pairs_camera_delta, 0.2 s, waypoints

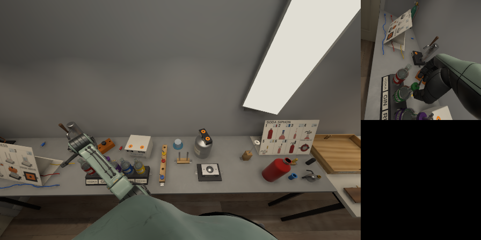R -536 216 767, 0 69 72, -78 -45 43, 39, tips 20 28 148, 27 86 150, 5 85 150, -16 80 145. Base. Head 51 46. Camera 982, 0 -69 -72

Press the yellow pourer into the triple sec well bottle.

position x=+4 y=-28 z=-26 rotation rx=-0.1 ry=+0.1 rz=-0.1 grip=+2 thumb thumb_x=+0 thumb_y=-1 thumb_z=+0 index index_x=+0 index_y=+1 index_z=+0 middle middle_x=+0 middle_y=+1 middle_z=+0 ring ring_x=+0 ring_y=+6 ring_z=+0 | base forward=+0 left=+0 turn_left=+0.0 | head pan=+0.1 tilt=+0.0
